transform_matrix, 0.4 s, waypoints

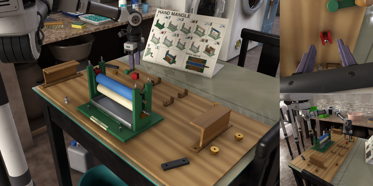R 797 139 88, 2 0 -100, 95 31 2, 44. Base. Camera -7 -757 609, 59 64 -49, 73 -68 0
matrix: -0.307 0.952 0.016 0.797 0.952 0.307 0.005 0.139 0.000 0.016 -1.000 0.088; gripper: 0.044
base: 0.000 0.000 0.000

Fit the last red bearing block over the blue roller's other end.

matrix: -0.306 0.952 0.020 0.795 0.952 0.306 0.008 0.137 0.002 0.021 -1.000 0.045
